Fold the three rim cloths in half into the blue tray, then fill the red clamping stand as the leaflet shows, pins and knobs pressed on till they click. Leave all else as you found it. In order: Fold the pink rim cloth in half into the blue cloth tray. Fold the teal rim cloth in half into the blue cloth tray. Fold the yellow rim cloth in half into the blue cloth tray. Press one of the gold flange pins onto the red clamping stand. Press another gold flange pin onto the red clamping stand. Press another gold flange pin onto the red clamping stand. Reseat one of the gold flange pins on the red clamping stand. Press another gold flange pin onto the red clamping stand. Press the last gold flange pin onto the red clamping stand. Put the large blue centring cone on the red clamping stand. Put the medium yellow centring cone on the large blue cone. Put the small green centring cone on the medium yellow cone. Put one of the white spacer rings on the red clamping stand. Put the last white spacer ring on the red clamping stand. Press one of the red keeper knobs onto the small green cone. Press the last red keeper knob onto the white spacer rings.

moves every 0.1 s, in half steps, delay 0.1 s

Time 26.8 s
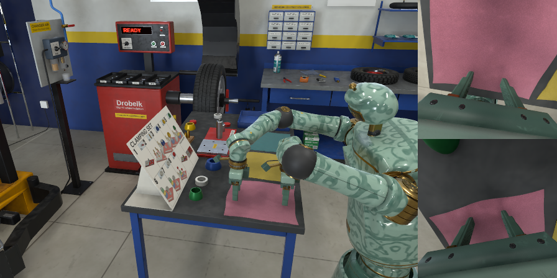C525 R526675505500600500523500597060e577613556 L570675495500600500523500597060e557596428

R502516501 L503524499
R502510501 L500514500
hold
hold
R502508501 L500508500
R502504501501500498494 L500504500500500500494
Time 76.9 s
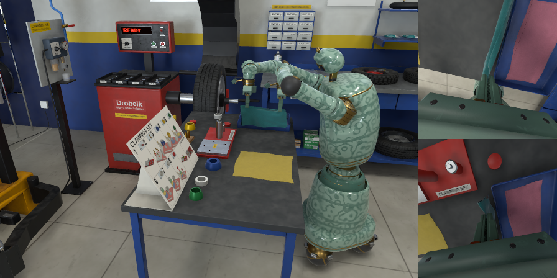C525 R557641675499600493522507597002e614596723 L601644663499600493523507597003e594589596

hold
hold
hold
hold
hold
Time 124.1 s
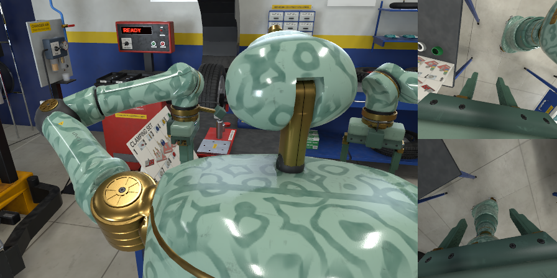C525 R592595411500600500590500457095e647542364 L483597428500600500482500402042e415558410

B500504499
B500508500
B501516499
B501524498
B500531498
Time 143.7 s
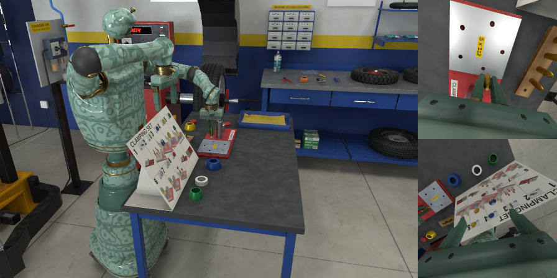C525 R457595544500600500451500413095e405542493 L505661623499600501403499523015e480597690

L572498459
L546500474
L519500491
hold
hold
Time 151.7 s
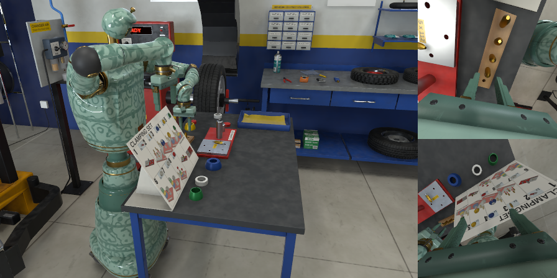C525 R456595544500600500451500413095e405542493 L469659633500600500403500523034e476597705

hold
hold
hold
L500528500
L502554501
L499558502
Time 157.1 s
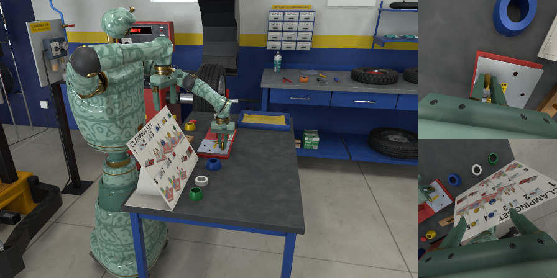C525 R456594544500600500451500413095e405542493 L517668598500600500403500523015e478601657

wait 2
L500512500
L500506500
L500500500
L500494500
hold
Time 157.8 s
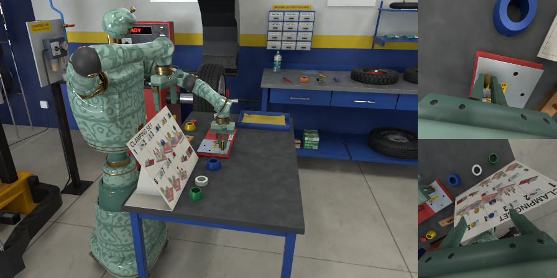C525 R457595544500600500451500413095e405542493 L517668598500600500403500523015e478601658

L500492500
hold
hold
L500496500500500500519
hold
L497480501
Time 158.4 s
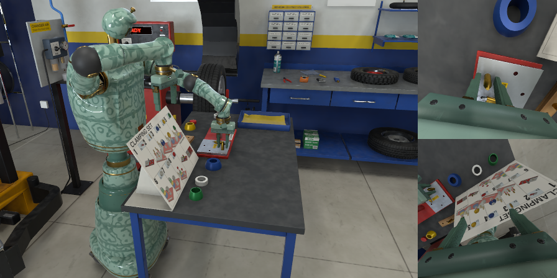C525 R457594544500600500451500413095e405542493 L517668598500600500403500523034e478601658

L497462501
L499450502
L499452502
L500468500
L498488499
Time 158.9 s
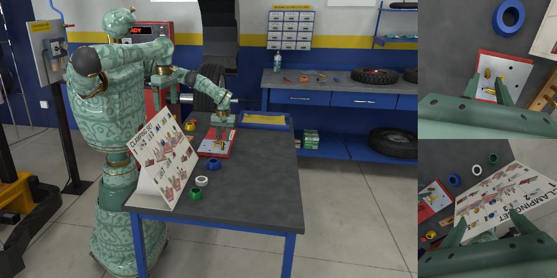C525 R456595544500600500451500413095e405542493 L517658598500600500403500523034e480597660

hold
hold
L466498518
L431498534
L413500546
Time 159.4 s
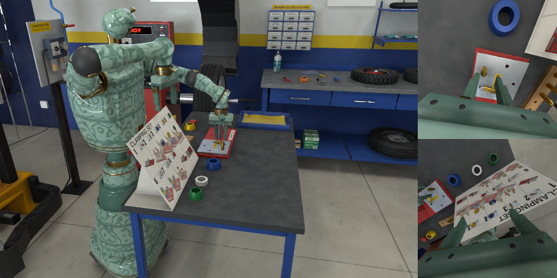C525 R457595544500600500451500413095e405542493 L513657600500600500403500523034e481596663

L414500544
L412500543
L413500542
L412500543
L412500543
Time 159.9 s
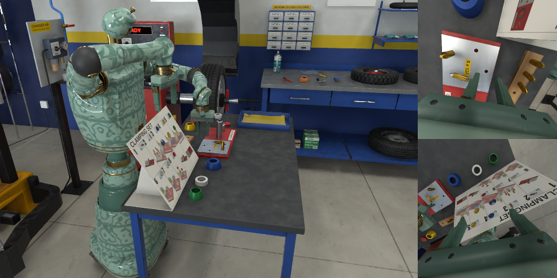C525 R457595544500600500451500413095e405542493 L491657611501600500403501523034e481597681

L412500543
L415500542
L420508540
L429518535
L454514522
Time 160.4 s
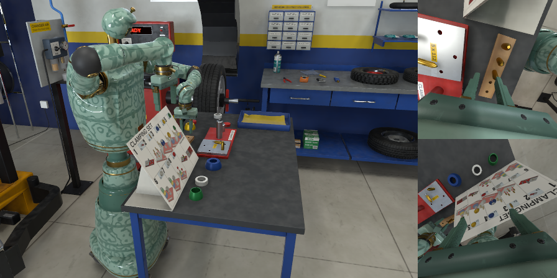C525 R456595544500600500451500413095e405542493 L469658622500600500403500523034e480597692

L484504508500500500500
L497500501
hold
hold
hold
L502528501
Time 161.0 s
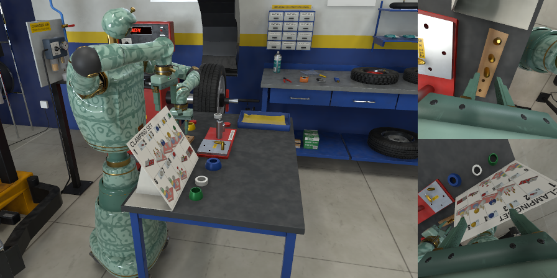C525 R456595544500600500451500413095e405542493 L466659624500600500403500523034e479598694

L502554501
L499558502
L500542500
L500522500
hold
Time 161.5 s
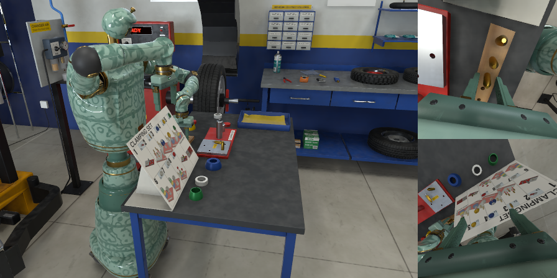C525 R456595544500600500451500413095e405542493 L466670624500600500403500523034e476605694

hold
L500500500500500500466
hold
hold
hold
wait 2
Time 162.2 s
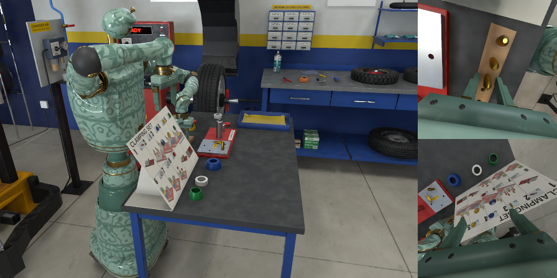C525 R456595544500600500451500413095e405542493 L466671624500600500403500523033e476605694

hold
hold
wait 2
L497484501
L497468501
L500452500
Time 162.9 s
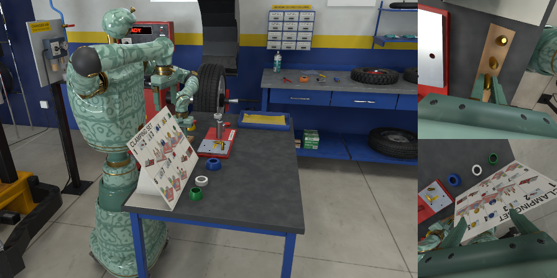C525 R457595544500600500451500413095e405542493 L466669624500600500403500523015e476605694

L506448500
L539464499
L572488498
L592500498
L597502497
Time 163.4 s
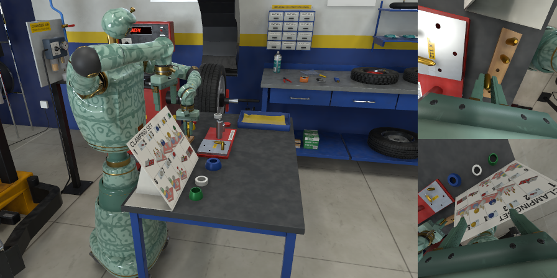C525 R456595544500600500451500413095e405542493 L476661623500600500403500523015e479598695

L597502497
L597502497
L597500497
L590502497
L557512498
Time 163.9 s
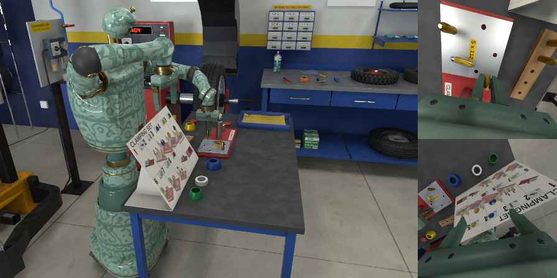C525 R457595544500600500451500413095e405542493 L501662623499600500403499523015e480597692

L522520500
L502516501
hold
hold
hold
L500506500
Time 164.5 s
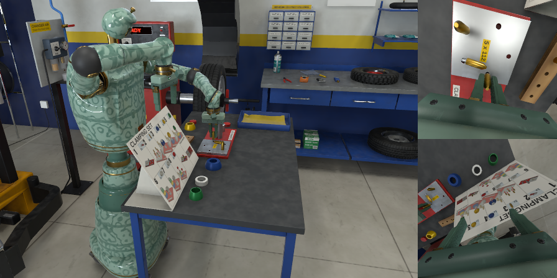C525 R457595544500600500451500413095e405542493 L506665623500600500403500523015e480599689

L497512501
L497512501
L500508500
L500508500
L500508500
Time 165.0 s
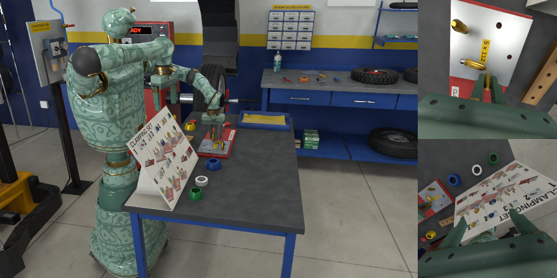C525 R456595544500600500451500413095e405542493 L506667623500600500403500523015e479600689

L500512500
L500514500
L500518500
L500520500
L500520500
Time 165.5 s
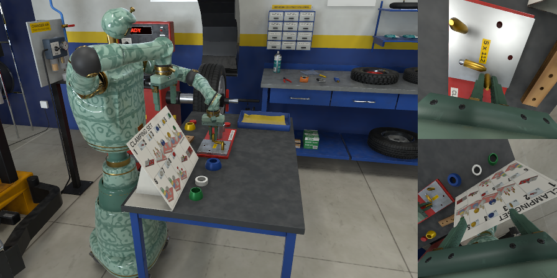C525 R456595544500600500451500413095e405542493 L506668623500600500403500523015e479601688

L500522500
hold
hold
hold
L500516500
L500508500
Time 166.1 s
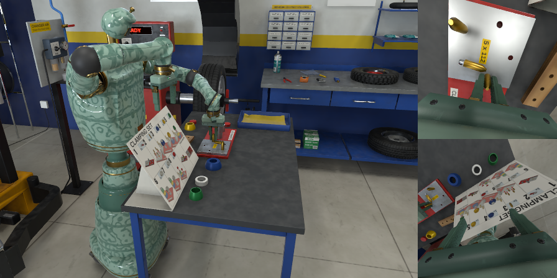C525 R456595544500600500451500413095e405542493 L506668623500600500403500523015e479601688

L500500500
L500494500
L500492500
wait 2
L500496500
L500498500500500500519
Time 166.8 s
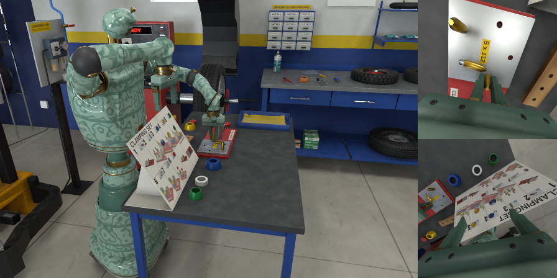C525 R457595544500600500451500413095e405542493 L506668623500600500403500523015e479601688

L500500500
hold
hold
L497500501
hold
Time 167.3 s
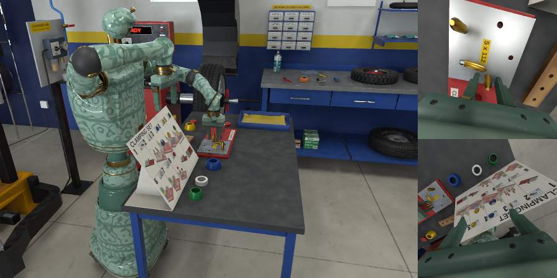C525 R457595544500600500451500413095e405542493 L506668623500600500403500523034e479601688

hold
hold
L500462500
L499428497500500500508
L497428486
